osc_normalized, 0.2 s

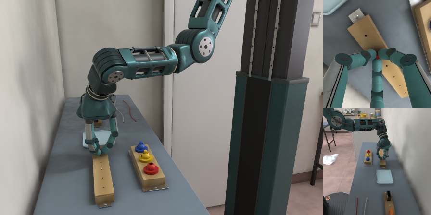R 514 -7 42, 0 0 -100, -30 95 0, 4, tips 0 -11 152, 10 5 153, -9 5 152. Camera 669 640 347, -45 -85 -28, -88 47 1

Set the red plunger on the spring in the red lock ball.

[-0.019, 0.031, 0.099, 0.000, 0.015, 0.007, 1.00, 0.000, 0.000, 0.000, 0.000, 0.000, 0.000, 0.000, 0.000, 0.000]
